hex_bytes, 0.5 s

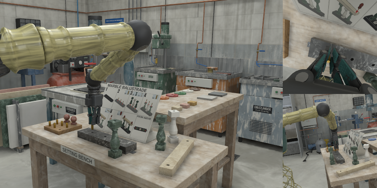R -251 414 1382, -1 100 -1, 77 0 -63, 11. Base. Camera 1271, 0 19 98, 100 -1 0

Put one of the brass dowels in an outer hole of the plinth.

7F98198F8800800800FFF800800800
